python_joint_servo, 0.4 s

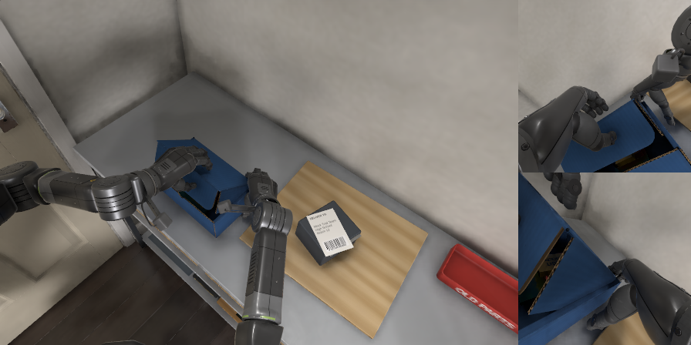R joints 75 15 -66 54 84 -42 -7, 685 1 57, 4 36 -93, 80 55 25, 90, tips 15 -6 125, 21 100 125, 4 99 125, -13 100 121, -28 99 105. L joints 66 27 -59 111 7 -83 62, 596 78 174, 52 -1 -86, -86 1 -52, 42, tips 15 -19 124, 21 -76 125, 4 -75 125, -12 -75 121, -28 -77 110. Torso joints 237. Base. Camera 312 -314 856, 46 35 -81, 65 -76 4
right.servo_j([1.303, 0.265, -1.151, 0.935, 1.464, -0.725, -0.119])
right.gripper.move(0.090)
right.move_thumb(0.015, -0.006, 0.125)
right.move_index(0.021, 0.100, 0.125)
right.move_middle(0.004, 0.099, 0.125)
right.move_ring(-0.013, 0.100, 0.121)
right.move_little(-0.028, 0.099, 0.105)
left.servo_j([1.156, 0.478, -1.037, 1.938, 0.129, -1.449, 1.082])
left.gripper.move(0.042)
left.move_thumb(0.015, -0.019, 0.124)
left.move_index(0.021, -0.076, 0.125)
left.move_middle(0.004, -0.075, 0.125)
left.move_ring(-0.012, -0.075, 0.121)
left.move_little(-0.028, -0.077, 0.110)
torso.move(0.237)
base.move(0.000, 0.000, 0.000)

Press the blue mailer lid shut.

right.servo_j([1.302, 0.265, -1.151, 0.937, 1.465, -0.729, -0.126])
right.gripper.move(0.088)
right.move_thumb(0.015, -0.005, 0.125)
right.move_index(0.023, 0.095, 0.126)
right.move_middle(0.004, 0.100, 0.125)
right.move_ring(-0.012, 0.100, 0.121)
left.servo_j([0.970, 0.532, -1.140, 2.006, -0.355, -1.297, 1.274])
left.gripper.move(0.040)
left.move_thumb(0.016, -0.020, 0.124)
